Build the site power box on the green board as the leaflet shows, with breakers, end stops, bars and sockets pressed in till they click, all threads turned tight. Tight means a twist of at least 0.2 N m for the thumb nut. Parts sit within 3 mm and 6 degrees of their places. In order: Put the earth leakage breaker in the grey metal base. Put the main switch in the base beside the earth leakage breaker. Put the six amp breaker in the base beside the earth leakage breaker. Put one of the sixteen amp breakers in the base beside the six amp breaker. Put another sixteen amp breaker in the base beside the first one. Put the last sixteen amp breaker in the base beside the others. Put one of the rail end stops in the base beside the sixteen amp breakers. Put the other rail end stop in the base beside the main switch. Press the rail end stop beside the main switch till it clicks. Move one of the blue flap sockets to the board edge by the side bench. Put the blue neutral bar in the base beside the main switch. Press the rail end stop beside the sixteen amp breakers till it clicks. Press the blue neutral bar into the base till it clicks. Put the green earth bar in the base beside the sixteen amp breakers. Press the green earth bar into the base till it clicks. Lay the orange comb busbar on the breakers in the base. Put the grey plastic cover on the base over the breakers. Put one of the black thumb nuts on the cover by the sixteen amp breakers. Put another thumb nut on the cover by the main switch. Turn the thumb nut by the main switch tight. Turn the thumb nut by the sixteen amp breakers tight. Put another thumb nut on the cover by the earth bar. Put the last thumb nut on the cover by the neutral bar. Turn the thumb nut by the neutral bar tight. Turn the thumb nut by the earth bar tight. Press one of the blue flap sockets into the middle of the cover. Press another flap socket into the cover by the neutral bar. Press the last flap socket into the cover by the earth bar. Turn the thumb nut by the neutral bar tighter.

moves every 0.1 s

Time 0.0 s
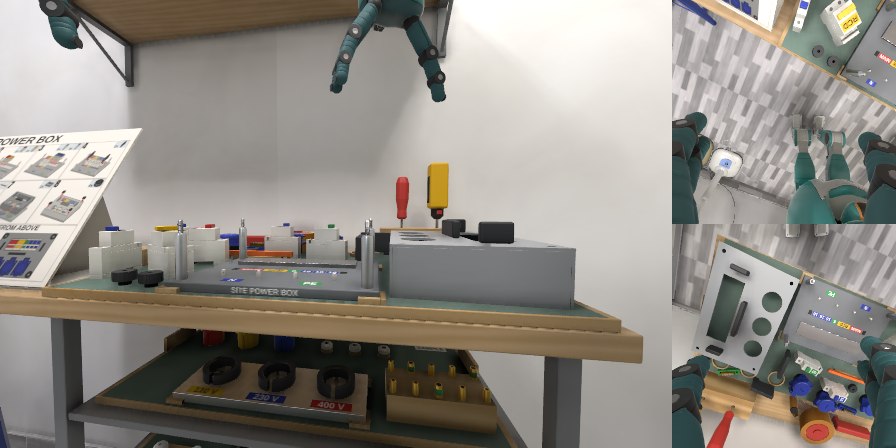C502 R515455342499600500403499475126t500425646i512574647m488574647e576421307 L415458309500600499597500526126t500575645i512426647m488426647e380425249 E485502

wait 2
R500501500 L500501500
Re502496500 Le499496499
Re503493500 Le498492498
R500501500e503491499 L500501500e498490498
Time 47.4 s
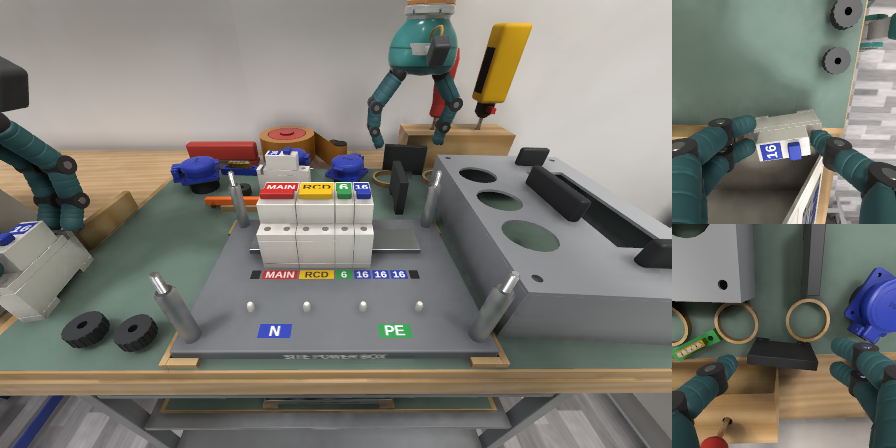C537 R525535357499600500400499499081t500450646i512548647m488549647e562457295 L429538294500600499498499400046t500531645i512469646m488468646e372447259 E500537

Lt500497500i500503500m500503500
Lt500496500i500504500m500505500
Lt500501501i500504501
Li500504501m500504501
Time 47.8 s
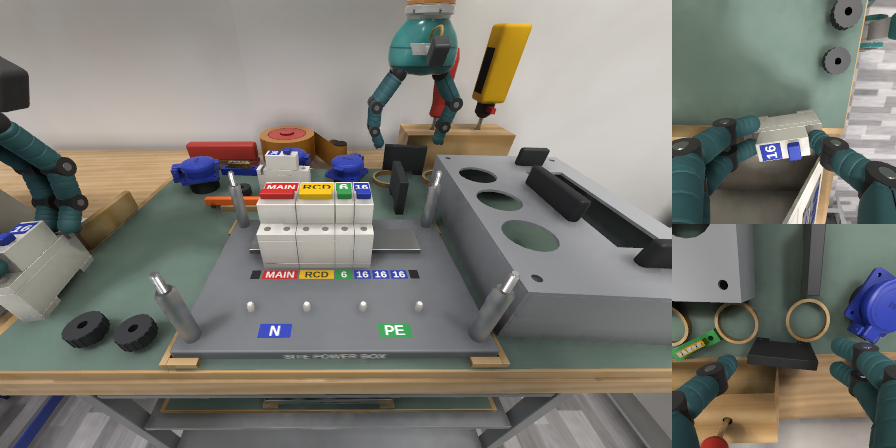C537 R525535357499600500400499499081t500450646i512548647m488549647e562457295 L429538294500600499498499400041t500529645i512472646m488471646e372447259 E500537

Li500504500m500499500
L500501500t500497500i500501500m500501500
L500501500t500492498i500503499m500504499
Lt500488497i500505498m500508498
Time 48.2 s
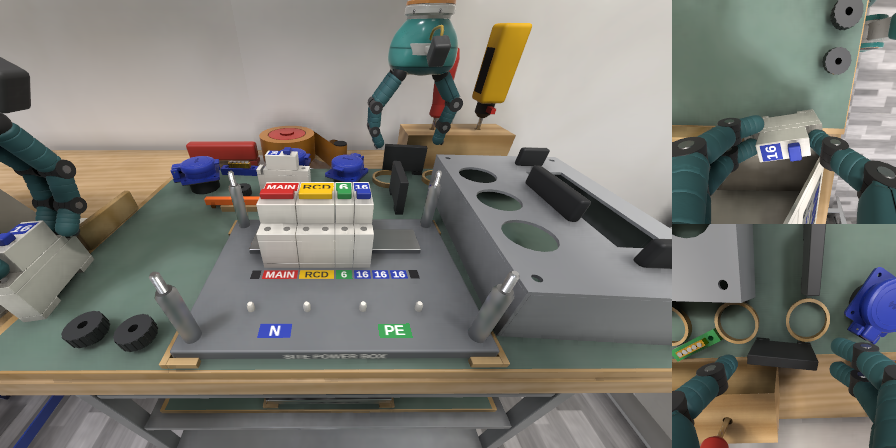C537 R525535357499600500400499499081t500450646i512548647m488549647e562457295 L429538294500600499498499400039t500529646i512475646m488471647e372447259 E500537

Lm500508498
Li500505499m500510498
Lm500511498
Lt500491498m500512498
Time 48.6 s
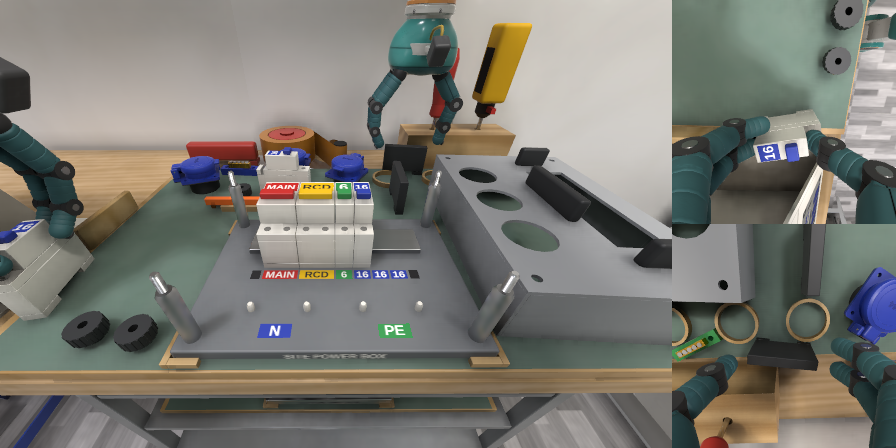C537 R525535357499600500400499499081t500450646i512548647m488549647e562457295 L429538294500600499498499400033t500526645i512480645m488471647e372447259 E500537

Li500502500
Lt500490498
hold
Lt500488497i500502500m500514497
L500495500t500485495i500505498m500517495
L500487501t500484495m500518495
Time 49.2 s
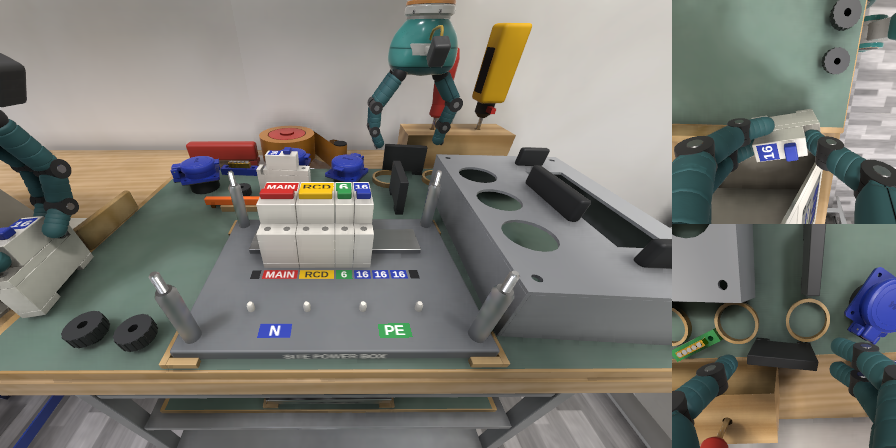C537 R525535357499600500400499499081t500450646i512548647m488549647e562457295 L429537294500600499498499400030t500525645i512485644m488470647e372447259 E500537

L503473501t500484495i500505499m500520495e500486494
L508462501e503482495
L521458502500502500500i500502500m500521494e509483504
L536460505500503500500m500522494e520483518
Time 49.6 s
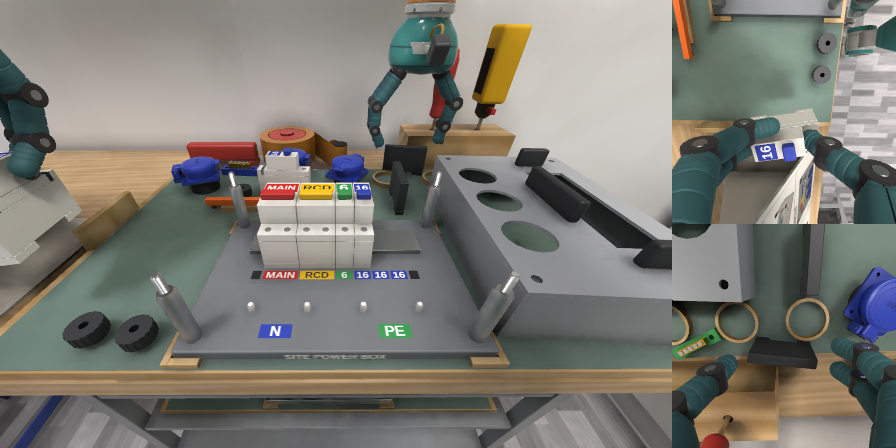C537 R525535357499600500400499499081t500450646i512548647m488549647e562456295 L434522295500600499497499400027t500524645i512488643m488469647e373440258 E500537

L550472508499503500500e532486533
L560483509500504500500e543490541
L563493509500504500500e549494542
L563497509500504500500e553496538
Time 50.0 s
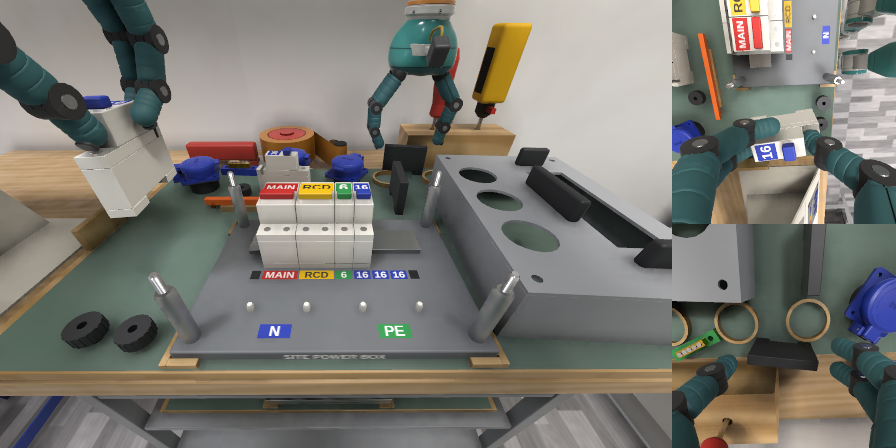C537 R525535357499600500400499499081t500450646i512548647m488549647e562457295 L462514299499600499491499400027t500524645i512489643m488470647e391435274 E500537

L564499510500504500500e556499534
L565500510501504499500e557502529
L564501509501504499500e557504523
L562500509500504499500e557505518
